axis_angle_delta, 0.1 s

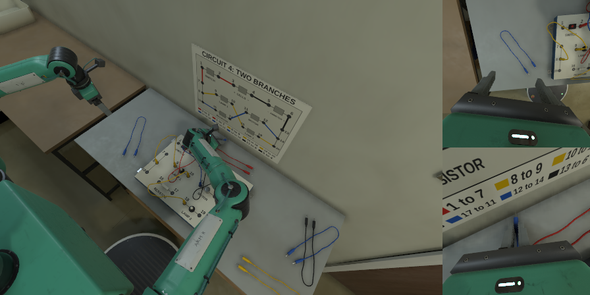R 769 45 15, 72 -24 -66, -31 -95 1, 10. L 466 424 255, 17 -5 -98, -25 -97 0, 90. Base. Camera 262 -276 898, 45 28 -84, 61 -79 6

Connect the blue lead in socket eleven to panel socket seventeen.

right position: -0.2 -0.1 0.5; rotation: -0.40 0.80 -0.45 0.4; gripper: 0.0
left position: 0.0 0.0 0.0
base: 0.0 0.0 0.0
